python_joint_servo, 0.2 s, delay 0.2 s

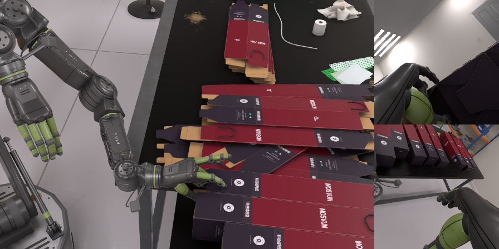R joints 111 5 -88 88 -106 90 -97, 489 77 1055, 0 0 -100, 100 0 0, 96, tips 15 -12 123, 21 106 124, 4 106 125, -13 107 122, -28 104 102. L joints 49 25 -53 54 -47 -69 102, 704 403 841, 57 61 -55, -37 -41 -83, 40, tips 15 -8 124, 21 -86 125, 5 -40 64, -18 -144 98, -30 -108 100. Torso joints 350. Camera 1267 -191 1768, -57 50 -65, 64 77 4
right.servo_j([1.929, 0.087, -1.529, 1.540, -1.857, 1.579, -1.695])
right.gripper.move(0.096)
right.move_thumb(0.015, -0.012, 0.123)
right.move_index(0.021, 0.106, 0.124)
right.move_middle(0.004, 0.106, 0.125)
right.move_ring(-0.013, 0.107, 0.122)
right.move_little(-0.028, 0.104, 0.102)
left.servo_j([0.849, 0.430, -0.924, 0.949, -0.815, -1.208, 1.777])
left.gripper.move(0.040)
left.move_thumb(0.015, -0.008, 0.124)
left.move_index(0.021, -0.086, 0.125)
left.move_middle(0.005, -0.040, 0.064)
left.move_ring(-0.018, -0.144, 0.098)
left.move_little(-0.030, -0.108, 0.100)
torso.move(0.350)

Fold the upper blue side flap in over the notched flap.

left.servo_j([0.865, 0.443, -0.818, 1.056, -0.573, -1.233, 1.540])
left.gripper.move(0.026)
left.move_thumb(0.015, -0.007, 0.125)
left.move_index(0.021, -0.073, 0.125)
left.move_middle(0.006, -0.040, 0.064)
left.move_ring(-0.018, -0.144, 0.097)
